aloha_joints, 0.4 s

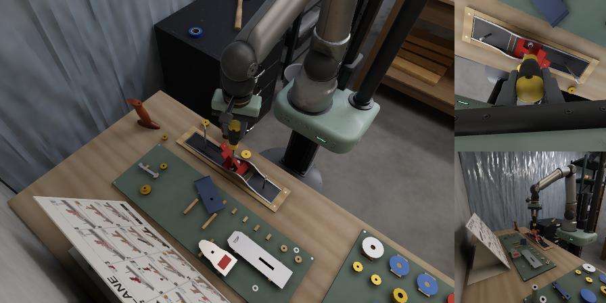R joints -2 6 -9 116 1 59 -33, 440 -44 1028, 0 0 -100, 44 -90 0, 31. Torso joints 482. Base. Camera 846 237 1639, -46 -34 -82, -62 78 3
[-0.040, 0.099, -0.160, 2.020, 0.020, 1.022, -0.585, 0.28, 0.482, 0.000, 0.000, 0.000]

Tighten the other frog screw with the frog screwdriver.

[0.015, 0.103, -0.100, 2.014, 0.015, 1.025, -1.426, 0.20, 0.482, 0.000, 0.000, 0.000]
